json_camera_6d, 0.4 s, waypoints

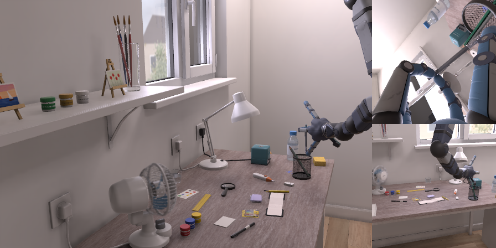R 520 19 1628, -25 -3 97, -97 8 -25, 3, tips 0 -9 132, 109 0 134, 0 10 133, -111 0 133. Base. Camera 599, -3 -98 -20
{"arm": {"position": [0.520, 0.019, 1.628], "rotation": [0.072, 0.996, 0.053, -0.966, 0.083, -0.245], "gripper": 0.003, "thumb": [0.000, -0.009, 0.132], "index": [0.109, 0.000, 0.134], "middle": [0.000, 0.010, 0.133], "ring": [-0.111, 0.000, 0.133]}, "base": [0.000, 0.000, 0.000]}

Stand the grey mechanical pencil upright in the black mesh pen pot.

{"arm": {"position": [0.512, 0.023, 1.658], "rotation": [0.127, 0.977, -0.169, -0.965, 0.083, -0.248], "gripper": 0.000, "thumb": [0.000, -0.008, 0.132], "index": [0.112, 0.000, 0.132], "middle": [0.000, 0.007, 0.132], "ring": [-0.112, 0.000, 0.132]}, "base": [0.000, 0.000, 0.000]}
